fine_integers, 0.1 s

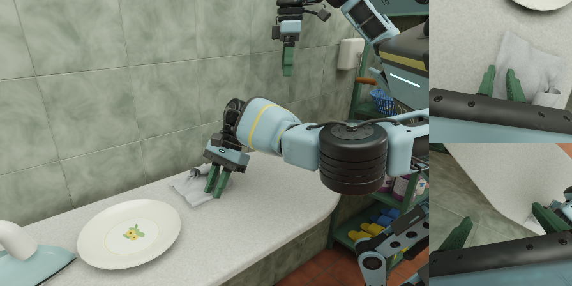R 456 -19 1172, 0 0 -100, 0 100 0, 110. L 631 204 895, 31 37 -88, 83 -56 6, 21. Camera 504 785 1287, 18 -90 -40, -98 -19 -3
45557,-1898,117214,21,31394,-2,11000,63110,20369,89541,-25349,-13642,-6855,2140

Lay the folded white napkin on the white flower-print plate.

45781,-1964,117156,23,31410,5,11000,63935,19895,89147,-25464,-13764,-6904,960
